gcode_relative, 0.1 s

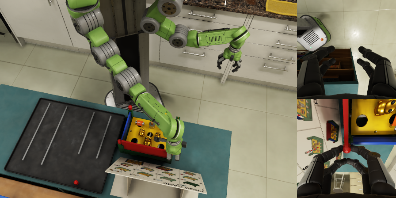R 661 36 143, 9 8 -99, -86 50 -4, 12, tips 19 -13 145, 18 15 145, -18 4 142, -18 -5 142. L 260 505 131, 0 0 -100, 56 83 0, 59, tips 19 37 147, 18 -38 147, -18 -37 147, -18 38 147. Base. Camera 1027 -207 1363, -49 15 -86, 30 95 0

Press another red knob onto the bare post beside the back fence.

T1 G91 G1 X0.9 Y1.0 Z5.6 A0.0 B0.0 C0.0 S0.0
T2 G91 G1 X0.6 Y0.2 Z-0.3 A0.0 B0.0 C0.0 S59.7
